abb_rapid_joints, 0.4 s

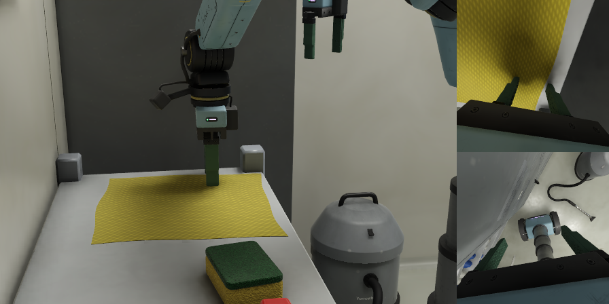R joints 88 13 -78 105 -89 102 -87, 356 11 1133, 0 0 -100, 0 -100 0, 110. L joints -44 110 12 115 91 -55 76, 334 426 973, -1 0 -100, 66 -75 -1, 55. Torso joints 391. Camera -294 1190 1314, 59 -76 -29, -79 -61 -1
T_ROB_R: MoveAbsJ [87.5,12.6,-78.1,105.5,-89.3,101.6,-87.3], vmax, fine, tool0;
T_ROB_R: g_MoveTo 110.0;
T_ROB_L: MoveAbsJ [-43.5,110.2,12.3,114.9,90.6,-54.9,76.1], vmax, fine, tool0;
T_ROB_L: g_MoveTo 54.9;
Set_torso [390.6];

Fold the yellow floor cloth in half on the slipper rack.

T_ROB_R: MoveAbsJ [87.6,12.5,-78.1,105.4,-89.3,101.6,-87.3], vmax, fine, tool0;
T_ROB_L: MoveAbsJ [-43.5,109.5,12.0,114.8,90.5,-54.5,75.5], vmax, fine, tool0;
T_ROB_L: g_MoveTo 22.4;
